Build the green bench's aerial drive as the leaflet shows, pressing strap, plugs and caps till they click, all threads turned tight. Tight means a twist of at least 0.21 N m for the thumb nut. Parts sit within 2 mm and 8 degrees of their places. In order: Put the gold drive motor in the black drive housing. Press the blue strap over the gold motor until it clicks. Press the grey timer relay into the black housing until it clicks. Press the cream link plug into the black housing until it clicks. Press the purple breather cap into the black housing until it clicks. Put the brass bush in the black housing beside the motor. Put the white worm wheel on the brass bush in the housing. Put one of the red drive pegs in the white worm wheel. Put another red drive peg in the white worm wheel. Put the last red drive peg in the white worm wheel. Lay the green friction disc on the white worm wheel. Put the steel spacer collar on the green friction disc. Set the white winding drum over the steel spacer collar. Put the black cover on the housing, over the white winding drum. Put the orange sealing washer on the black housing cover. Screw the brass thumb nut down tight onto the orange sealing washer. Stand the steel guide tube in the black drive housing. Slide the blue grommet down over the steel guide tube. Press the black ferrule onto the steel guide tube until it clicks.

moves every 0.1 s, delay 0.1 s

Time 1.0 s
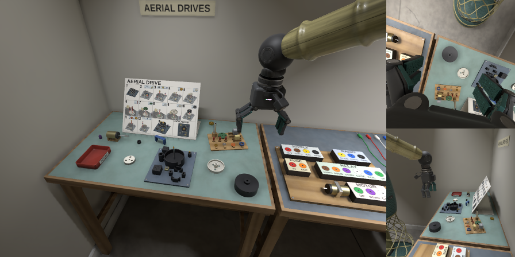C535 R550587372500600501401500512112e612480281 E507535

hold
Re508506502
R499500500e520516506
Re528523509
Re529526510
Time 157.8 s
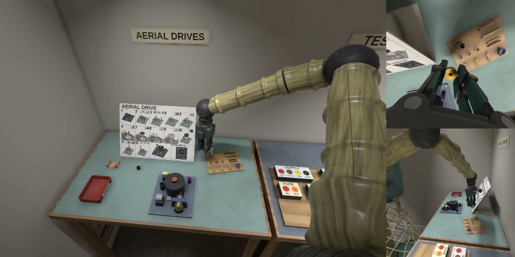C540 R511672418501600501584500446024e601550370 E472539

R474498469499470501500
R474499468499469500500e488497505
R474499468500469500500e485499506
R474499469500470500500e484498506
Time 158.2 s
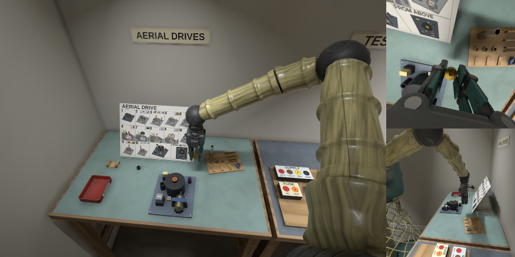C540 R500671405500600500599500489024e595549372 E472539

R474498469499470500500e483496506
R474499469499469500500e480497507
R473499469500469501500e478498507
R474499470500471501500e479496506
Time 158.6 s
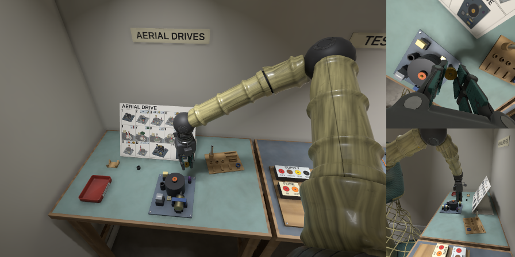C540 R489671392501600500594499535024e587547375 E472539

R478499474499475500500e480498506
R482498479499479500500
R487499486500485500500
R493500491500491500500
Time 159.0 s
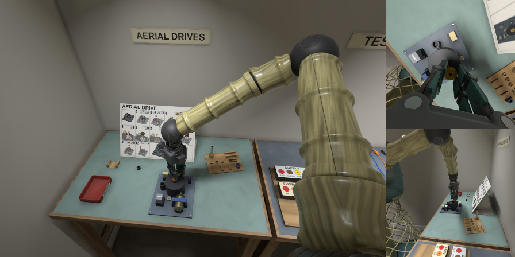C540 R479671381501600500574499568024e578546378 E473539

R497500495
hold
hold
hold
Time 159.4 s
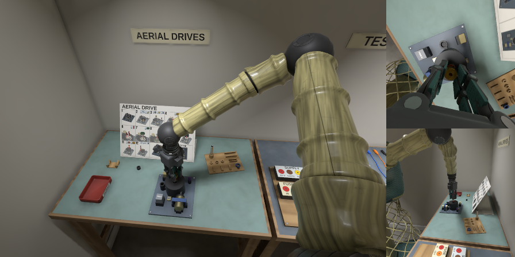C540 R477671378500600500568499573024e576546378 E472539

R500503500
R500506500
R500507500
R500507500
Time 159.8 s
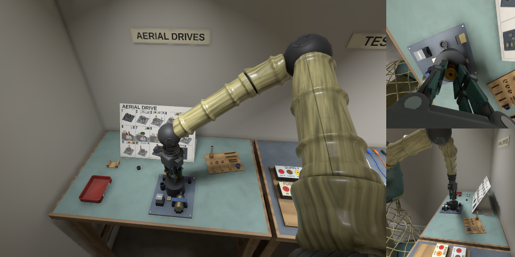C540 R477673378501600500568499573024e575546379 E472539

R500506499
R499504499
R500502499
hold
hold
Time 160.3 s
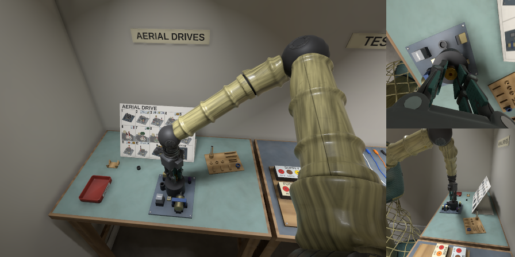C540 R477675378500600500568499573024e574547379 E472539

R500502499500511500500e503503500
R500502499500524500500
R500502499500537500500e501502500
R500502499500546500500
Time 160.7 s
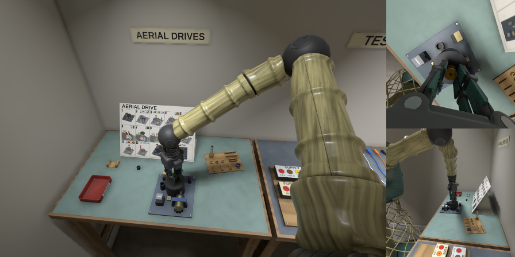C540 R477674378500600500583500555024e575547379 E472539

R500502499500551500500e501503501
R500502499501552500500
R500502499501552500500e500500500
R500502499500552500500e500502500
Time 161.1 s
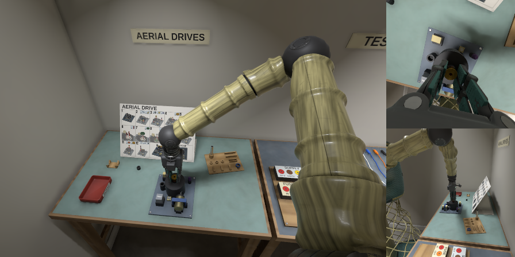C540 R477675378500600501599500485024e575548379 E472539

R500502499500552500500e500501500
R500502499500552500500e499502501
R500502499500552500500
R500502499500552500500e499500500
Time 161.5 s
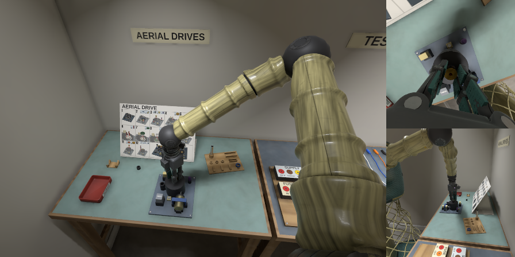C540 R477675378500600500561501421024e575548379 E473539

R500502499500551499500e499501500
R500502499500551500500e500501500
R500502499500552500500e499502501
R500502499500552499500
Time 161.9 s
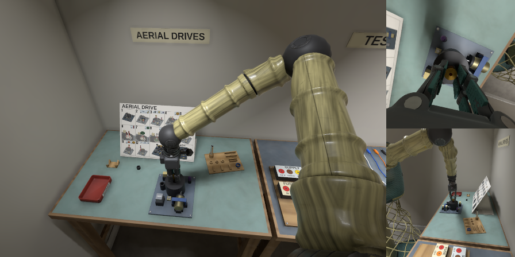C540 R477674378500600500490500401024e575547379 E472539

R500502499500552499500e499501501
R500502499500552500500
R500502499500552500500e499501500
R500502499500552499500e499502501
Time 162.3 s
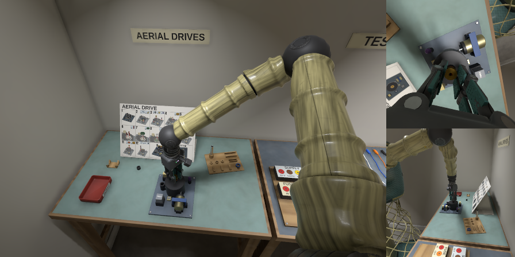C540 R477675378500600500424500435024e575547379 E473539

R500502499500552500500
R500502499500552500500e498500500
R500502499500552499500e498500500
R500502499500552499500e499503501
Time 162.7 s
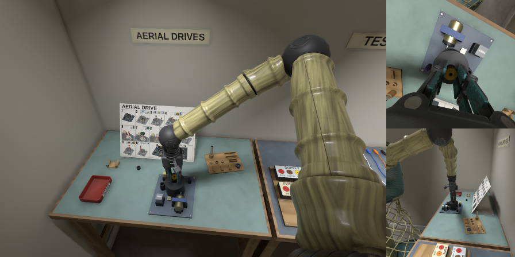C540 R477675378500600501400500506024e575547379 E472539

R500502499500551499500
R500502499500543500500
R500501499500532500500e499501500
R500501499500519499500
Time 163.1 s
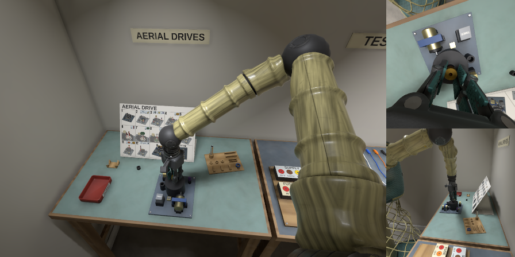C540 R477675378500600501425499567024e574547379 E472539

hold
hold
R500501499499502500510
R500502499499502500509
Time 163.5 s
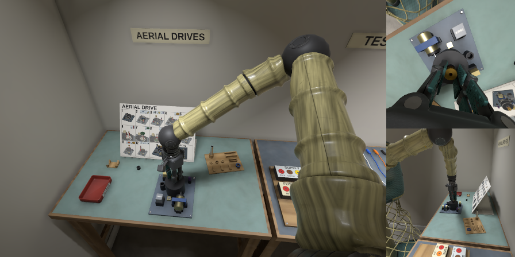C540 R477675378500600501433499575025e574547379 E472539

R500501500500492500500
R500500500500479500500e499500500
R499499500500465500500e500501500
R500499500500454500500e500501500
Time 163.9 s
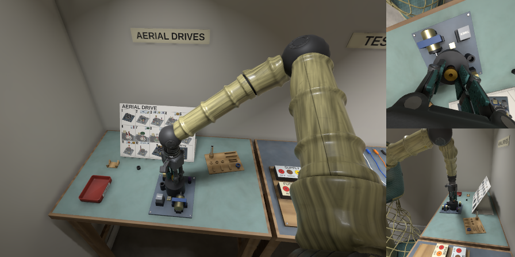C540 R477675378500600500420500560034e574547379 E472539

R500499500500449500500e500501500
R500500500500449500500
R499500500500449500500e500500500
R499499500500449500500
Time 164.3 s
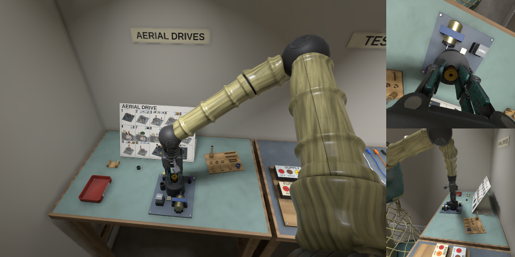C540 R477675378500600500401500489034e574547379 E472539

R500500499500449500500e501501500
R500500499500448500500
R500501499500448500500e502502501
R499499500500449500500
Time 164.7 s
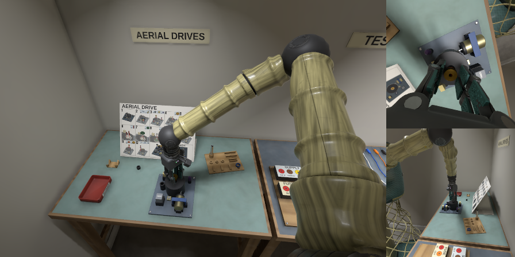C540 R477675378500600501436501423034e574547379 E472539

R500500500499449500500e502501500
R499500500499449500500
R500500500500448501500e502503500
R499499500500448501500
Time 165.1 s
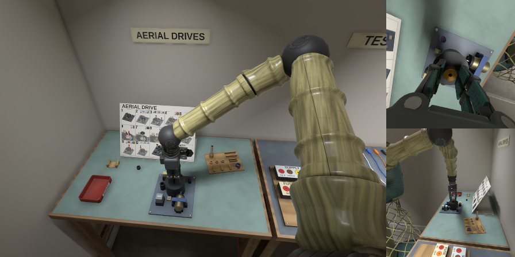C540 R477675378500600500507500400034e574547379 E472539

R500500499500448500500e501501500
R500500499500449500500
R500500500500449500500e502502500
R499499500500449500500
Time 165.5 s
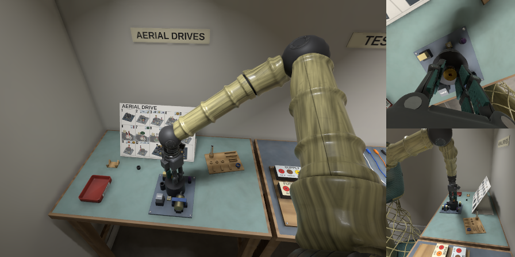C540 R477675378500600500574500433034e575547379 E472539

R500500499500449500500e501500500
R499499500500450500500
R500500500500459500500e502501500
R500499500500470500488
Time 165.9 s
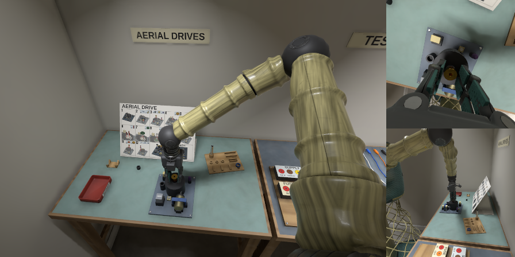C540 R477675378500600501600500500034e574547379 E472539

R500500499499482500500
R499500499
R500501499500508500500
R500501499500521500500e502501500
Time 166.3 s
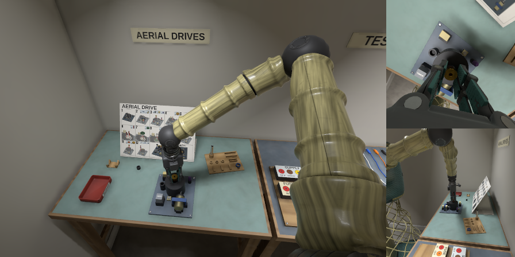C540 R477675378500600500598500521025e575547379 E473539

R500501499500535500500e502502500
R500501499500546500500e501501500
R500501499500551500500e500502501
R500500499500553499500e500502501
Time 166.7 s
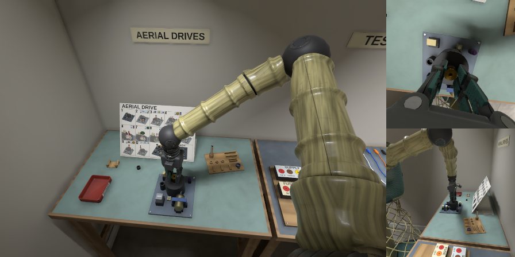C540 R477675378500600500594500467025e575547379 E472539

R500500499500553499500
R500500499501553500500e499501500
R500500499500552499500
R500500499500552500500e499501500
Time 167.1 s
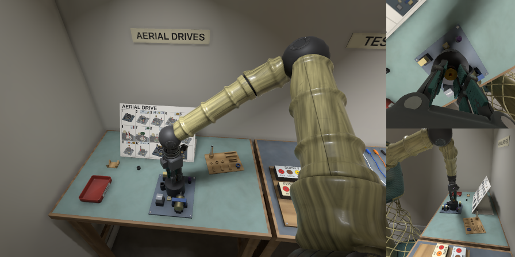C540 R477675378500600501544501410025e575548379 E473539

R500500499500551500500
R500500499500552500500e500501500
R500500499500552499500
R500500499500552499500e500500500
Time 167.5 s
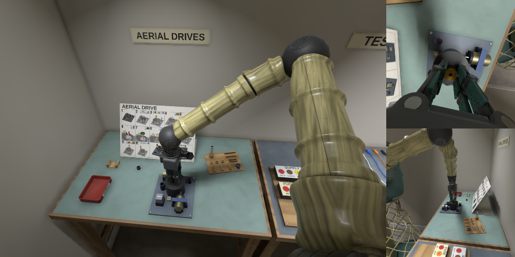C540 R477675378500600501469500405025e575548379 E473539

R500500499500551500500
R500500499500551500500e501501500
R500500499500551499500e500501501
R500500499500552499500
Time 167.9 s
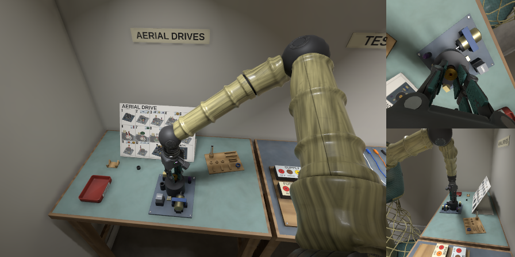C540 R477675378500600500412500453025e575547379 E472539

R500500499500552500500e499500500
R500500499500552500500e501501500
R500500499500551499500e500500500
R500500499500550499500
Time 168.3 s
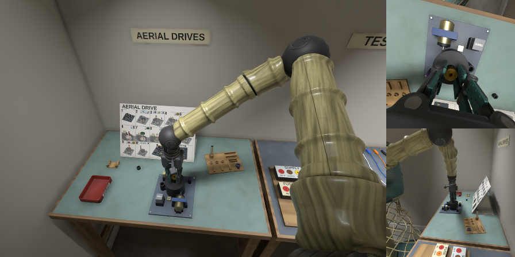C540 R477675378500600500404500528025e575547379 E473539

R500500499500541500500e500500500
R500500499500530500500
R500500499500516499500
hold
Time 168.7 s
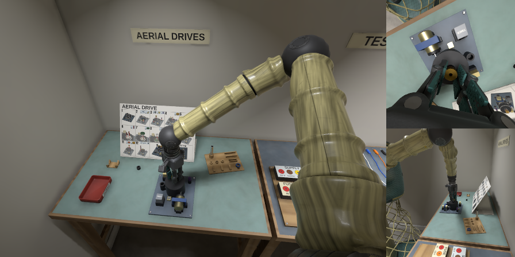C540 R477675378500600501432499573025e574547379 E473539

hold
R500500499500502500510
R500500499500502500508
R500500500500492500500e502503500
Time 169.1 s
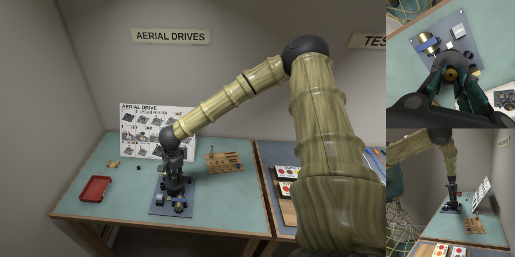C540 R477675378500600501435499576032e574547379 E473539

R499500500499479500500
R500500500499465500500e501502500
R500499500500454500500
R500499500500449500500e500501500
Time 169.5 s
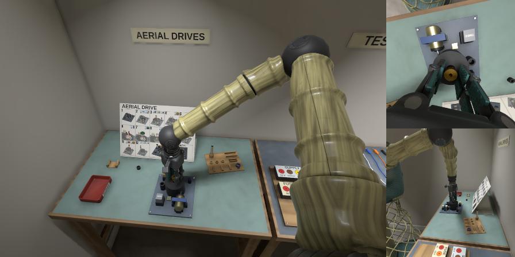C540 R477675378500600500411500546033e574547379 E473539

R499499500500448500500
R500500500500449500500e501501500
R499500500500448500500
R500500499500448500500e501503501
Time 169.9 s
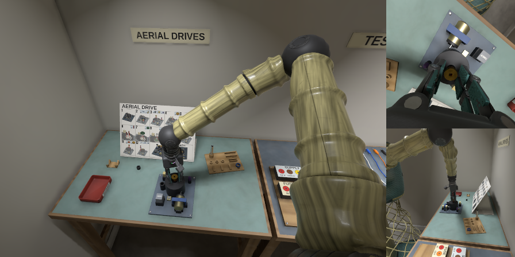C540 R477675378500600500404500471033e574547379 E473539

R499499499500449500500
R500500499500449501500e501502500
R499500500500449501500
R500500500500449500500e501502500
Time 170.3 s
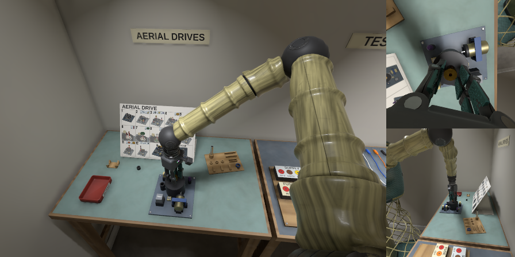C540 R477676378500600501452500412033e575548379 E473539

R500499500500449500500
R500500499499448500500e501501500
R499499499500448500500e500501500
R500500500500449500500
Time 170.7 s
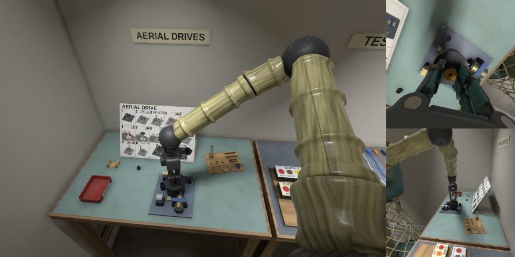C540 R477676378500600500526500403033e575548379 E472539

R500500500500449500500e500500500
R499499500500449500500e501502500
R500499500500448500500
R500500500500449500500e500500500
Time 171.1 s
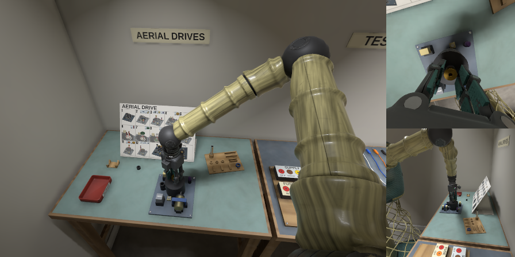C540 R477675378500600500586500448033e575548379 E473539

R499500499500450500500
R499500499500459500500e501500500
R500499500500470500489
R500500500500482500500
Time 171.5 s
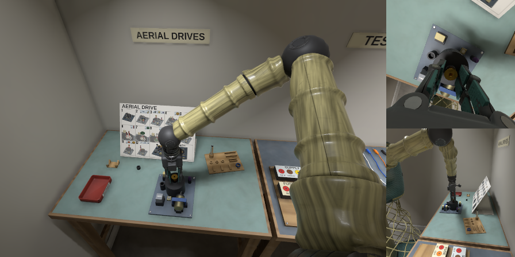C540 R477675378500600501599500512033e575547379 E473539

hold
R500501499500508500500e502503501
R500501499500522500500
R500501499500536500496e501500500
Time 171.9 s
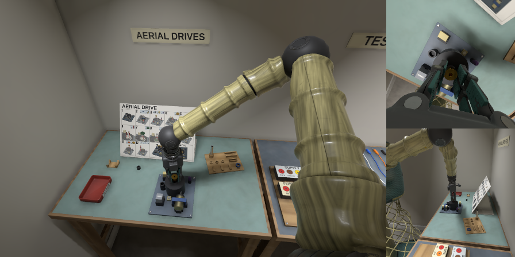C540 R477675378500600501599500514025e575548379 E473539

R500501499500546500500
R500501499500551500500e501501500
R500501499500552500500
R500501499500553500500e501501500
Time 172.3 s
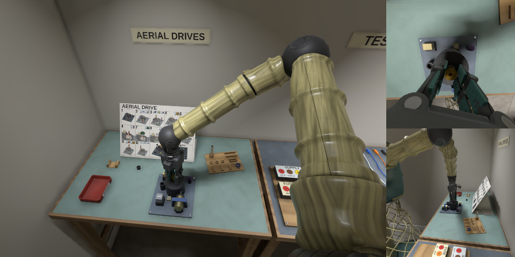C540 R477675378500600501586500449025e575547379 E473539

R500501499500552500500e501501500
R500500499500552500500e501501500
R500500499500552499500e500501501
R500500499500552499500
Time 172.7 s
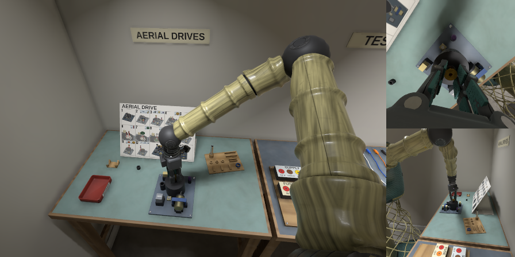C540 R477675378500600500526500403025e575547379 E472539

R500500499500552500500e500500500
R500500499500552500500e501501500
R500500499500551500500e500501500
R500500499500551499500e499499500
